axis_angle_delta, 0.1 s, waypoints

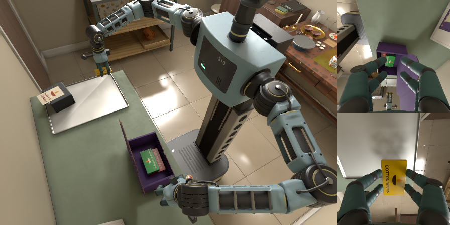R 452 -469 920, 0 0 -100, -3 -100 0, 45, tips 19 -30 131, 19 31 131, -19 31 131, -19 -30 131. L 455 279 1002, 3 -42 -91, 100 6 0, 28, tips 19 22 131, 19 -22 131, -19 -22 131, -19 22 131. Base. Camera 596 433 1723, -33 -49 -81, -87 48 7

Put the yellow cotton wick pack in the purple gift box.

right position: 0.0 0.0 0.5; rotation: 0.28 0.19 -0.94 0.9; gripper: 3.0; thumb: 0.0 0.8 -0.2; index: 0.0 -1.3 -0.2; middle: 0.0 -1.2 -0.3; ring: 0.0 1.2 -0.3
left position: 0.0 0.1 0.0; rotation: 0.99 0.06 0.09 0.3; gripper: 2.9; thumb: 0.0 0.0 0.0; index: 0.0 0.0 0.0; middle: 0.0 0.0 0.0; ring: 0.0 0.0 0.0
base: 0.0 0.1 0.0
